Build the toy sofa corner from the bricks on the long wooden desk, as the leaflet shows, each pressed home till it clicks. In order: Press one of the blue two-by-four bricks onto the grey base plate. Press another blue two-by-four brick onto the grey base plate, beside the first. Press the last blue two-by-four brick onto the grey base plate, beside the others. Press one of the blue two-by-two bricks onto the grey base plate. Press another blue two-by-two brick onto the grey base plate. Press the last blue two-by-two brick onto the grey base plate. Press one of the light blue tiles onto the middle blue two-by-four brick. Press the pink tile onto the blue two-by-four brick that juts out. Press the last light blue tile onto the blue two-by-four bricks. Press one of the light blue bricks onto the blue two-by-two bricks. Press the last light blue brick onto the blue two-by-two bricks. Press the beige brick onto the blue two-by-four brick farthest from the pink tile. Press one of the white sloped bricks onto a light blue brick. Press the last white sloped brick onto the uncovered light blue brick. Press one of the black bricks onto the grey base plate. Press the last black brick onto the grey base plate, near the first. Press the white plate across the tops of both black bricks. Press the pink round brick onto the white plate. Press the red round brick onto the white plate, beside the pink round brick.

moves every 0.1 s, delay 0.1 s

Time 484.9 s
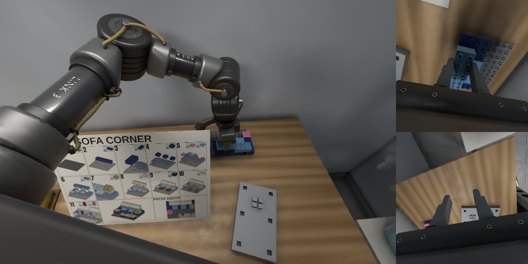C552 R611602297500600500497500400042e647515252 L525644348512599501492500600031e462549343 E515552

L501501501
L502503501
L501510501
L501515500
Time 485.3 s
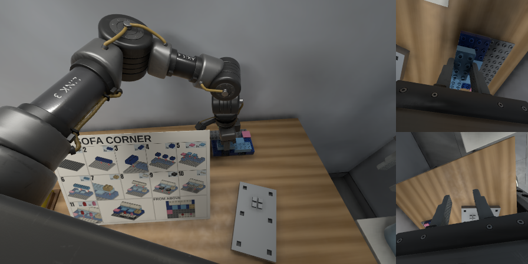C552 R611602297500600500497500400042e647515252 L526645349512599501492500600031e462550343 E515552

L500514500
L501508501
hold
L501501501
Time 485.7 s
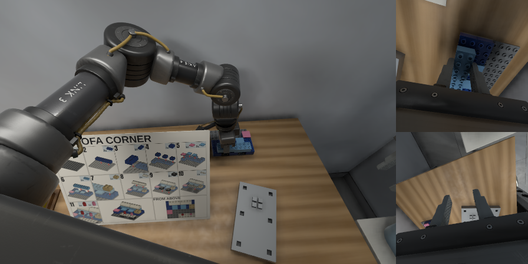C552 R611602297500600500497500400042e647515252 L526650349512599501492500600031e463553343 E515552

L500501501
L500503500
L500504500
L500505500
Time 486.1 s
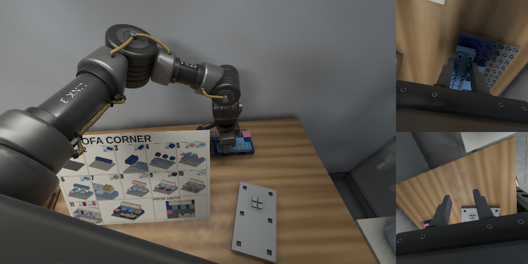C552 R611602297500600500497500400042e647515252 L526650349512599501492500600031e463554343 E515552

L499507499e503502500
L499508499
L499507499
hold
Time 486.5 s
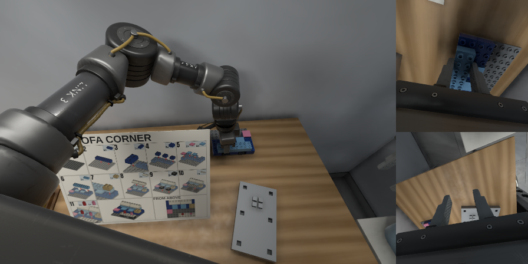C552 R611602297500600500497500400042e647515252 L526651350512599502492499600031e464553343 E515552

hold
L499503499
L499500499499500500512
hold
hold
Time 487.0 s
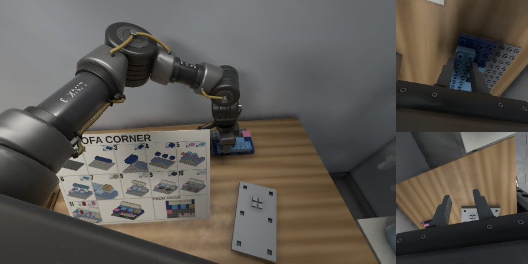C552 R611602297500600500497500400042e647515252 L526650349512599501492500600033e463553343 E515552

hold
L500497500
L501489500
L500477500
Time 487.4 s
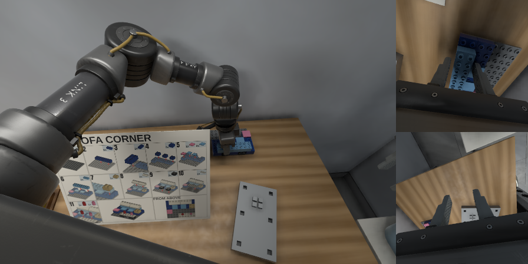C552 R611602297500600500497500400042e647515252 L526650349512599501492500600043e463553343 E515552

L500460500
L498446500500500500505e494462500
L495436500e489453499
L489435500500500501500
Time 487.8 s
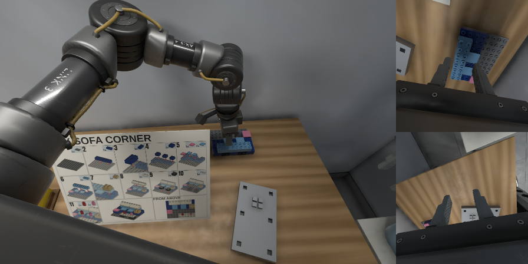C552 R611602297500600500497500400042e647515252 L526633349512599501492500600043e461543343 E515552

L477439501500501502500
L463446501
L448463501499501502500
L437478502499501502500e443482499
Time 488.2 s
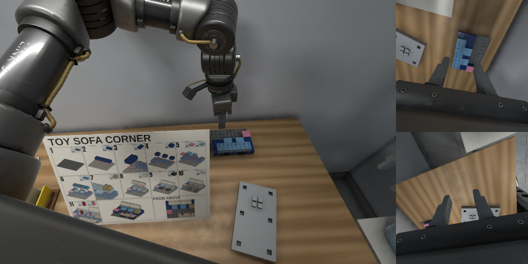C552 R611602297500600500497500400042e647515252 L515609349511599501493499600048e451526343 E515552

L432496502499502503500e442488497
L431506503500502503500e444488493
L432513502499502503500e445496492
L432514502499502503500e444504491
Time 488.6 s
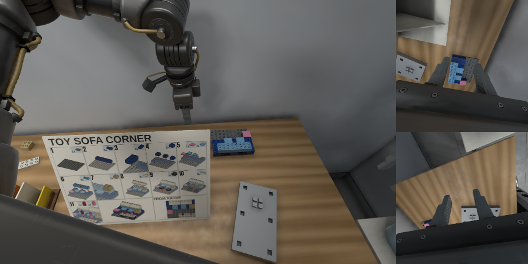C552 R611602297500600500497500400042e647515252 L489608350508600501496499600048e429520341 E515552

L433515501e445510489
L433516502500501503500e446510486
L433516502500501503500e449511483
L434515502500502503500
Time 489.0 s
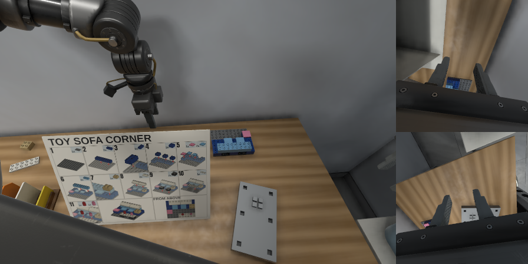C552 R611602297500600500497500400042e648515252 L462614351505600500498500600048e406522336 E515552

L433515502500502503500
L433515502500502503500
L433515502500501503500
L433515502500501503500e459511471
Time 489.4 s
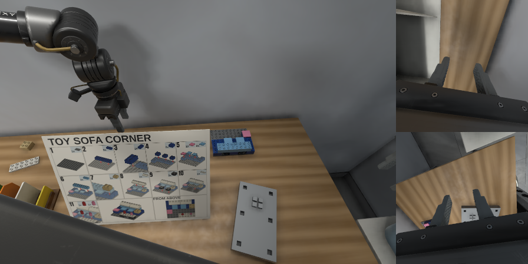C552 R611602297500600500497500400042e647515252 L434620351501600500500500600048e386528327 E515552

L433515502500501503500e462514470
L434515502500502503500
L433515501500502503500
L433515502501502503500
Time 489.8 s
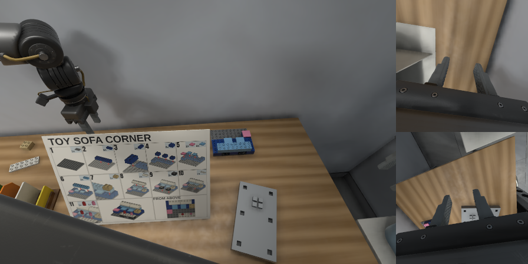C552 R611602297500600500497500400042e647515252 L407626352498600499502501600048e370534315 E515552

L434515502501501503500
L433515502501501503500
L433515503500501503500
L433515503500502503500
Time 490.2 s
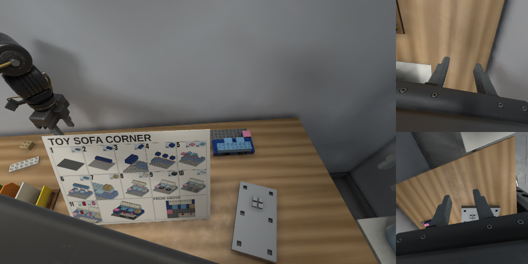C552 R611602297500600500497500400042e647515252 L380632352495600500504500600048e360541303 E515552

L434515504501502503500
L433515503501502503500
L433516504501501503500
L436517503501501503500
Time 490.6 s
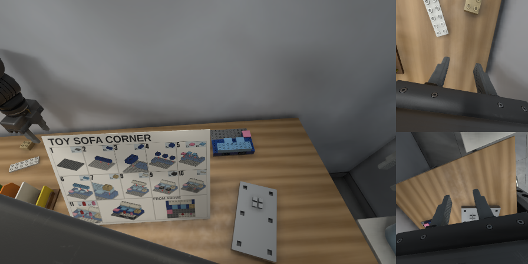C552 R611602297500600500497500400042e647515252 L353639353492600500507501600048e356546297 E515552

Re500499500 L443518504501501503500e504513508
L452518504501502503500e507516510
L468518503e506513513
L484516503
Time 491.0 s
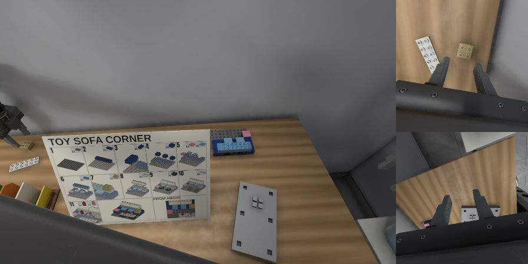C552 R611602297500600500497500400042e647515252 L331646353489599500509501600048e358551300 E515552

L495510503
L499504501
hold
hold
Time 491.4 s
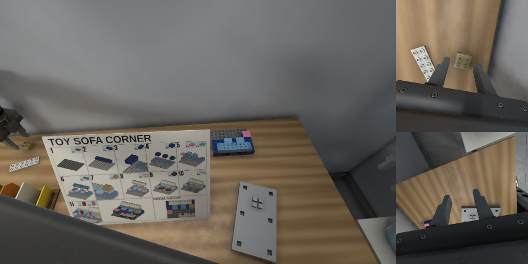C552 R611602297500600500497500400042e647515252 L329650353488599501509500600048e359553302 E515552

hold
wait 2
L501499501
hold
hold
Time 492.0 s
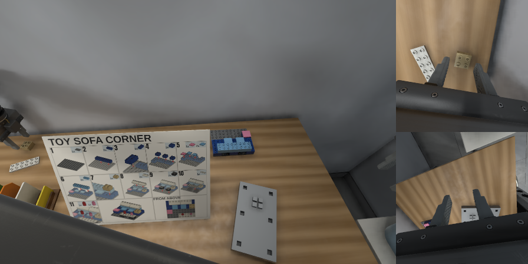C552 R611602297500600500497500400042e647515252 L329650354488599501509500600048e359553302 E515552

hold
L500508501
L501516501
L501519501
L500516500500501500460
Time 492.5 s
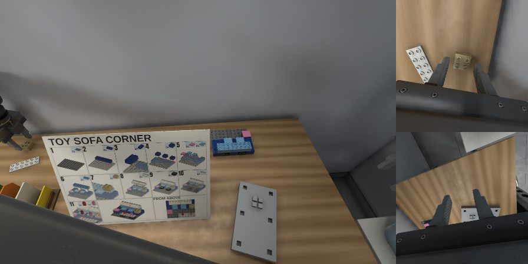C552 R611602297500600500497500400042e647515252 L329654354488599501509500600048e360555304 E515552

L500509500500501500460
L501503499500500500460
L501499500500500500462
L500499500
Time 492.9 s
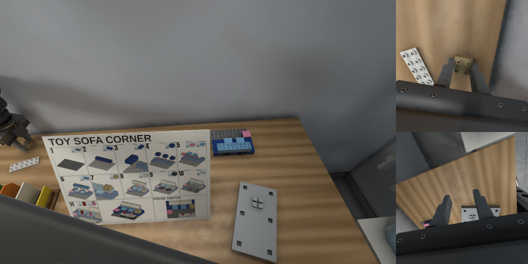C552 R611602297500600500497500400042e647515252 L329657354488599501509500600031e361557305 E515552

hold
L500498500
L500489500
L505479500
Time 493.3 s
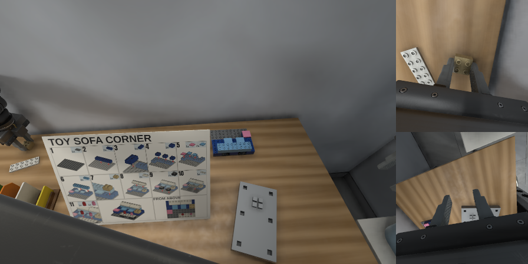C552 R611602297500600500497500400042e647515252 L329656354488599501510500600031e361557305 E515552

L523473500500504500500
L543472500500509500500
L558479500500513500500
L565486500500514500500
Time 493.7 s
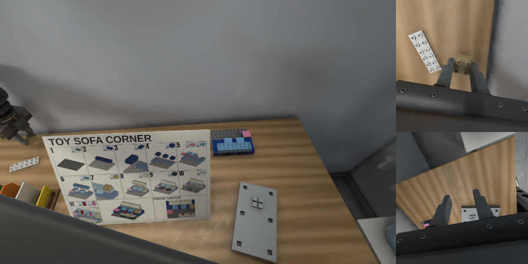C552 R611602297500600500497500400042e647515252 L341646355488599502518500598031e357551300 E515552

L569492501499515500500
L569495501499515500500
L569496501499515499500e510494517
Re499499501 L570496500500515499500e514493522
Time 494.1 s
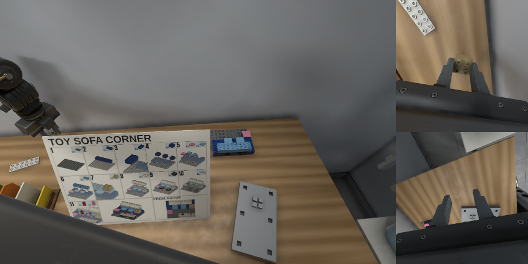C552 R611602297500600500497500400042e647515252 L368643355488599505537500593031e357550299 E515552

L569496501500514499500e518493526
L570497500499514500500e524496532
L569496501499514500500e526495533
L569497501500515499500e532494535
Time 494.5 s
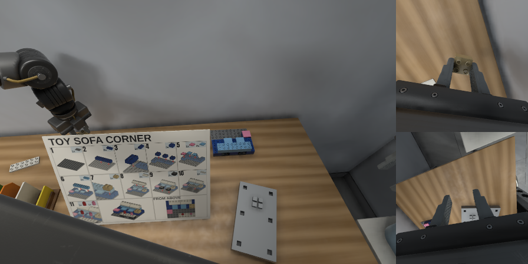C552 R611602297500600500497500400042e647515252 L395641356489599507555500583031e364547310 E515552

L569497500500515499500e535495535
L569497500500515500500
L569496500499515500500
L569496501499515500500
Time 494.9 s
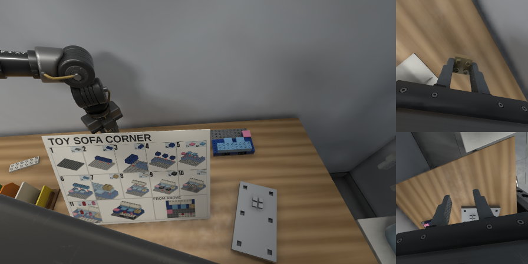C552 R611602297500600500497500400042e647515252 L423639356491599509571500570031e378545324 E515552

L569496500500514499500
L568497500500514499500e556493528
L569497500500515499500e564486526
L569497501500515500500e566486522
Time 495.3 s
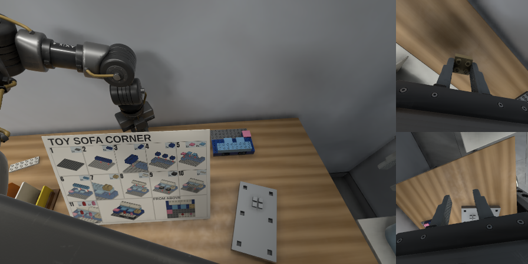C552 R611602297500600500497500400042e647515252 L451638356493599510584500554031e399544337 E515552

L569497501500515500500
L569498500500515500500
L569498500500515499500
L568499500500514499500
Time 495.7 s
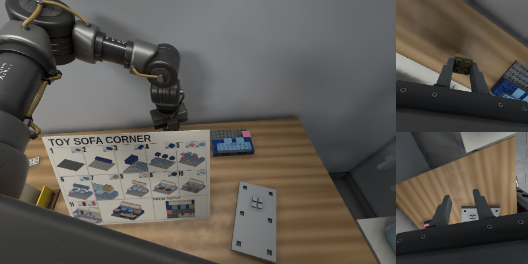C552 R611602297500600500497500400042e647515252 L478638357495599511593501535031e425541345 E515552

L568501500500514499500e563501499
L568502501501514500500
L561505501501513500500
L551507500500511499500
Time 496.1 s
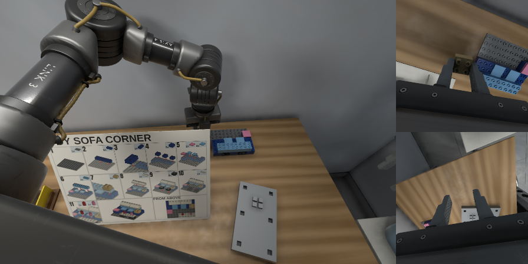C552 R611602297500600500497500400042e647515252 L506638357497599512599501516031e450541345 E515552

L532512500500507499500
L516515500500504499500
L505511501
hold
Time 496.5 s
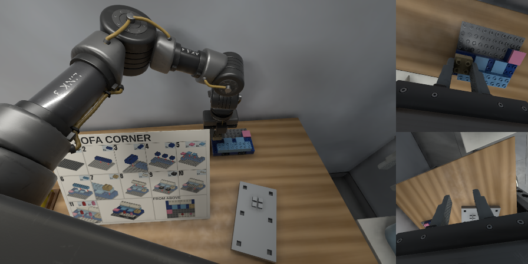C552 R611602297500600500497500400042e647515252 L518643357499599512600500507031e464546343 E515552

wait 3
L499500500
hold
L499500499
hold
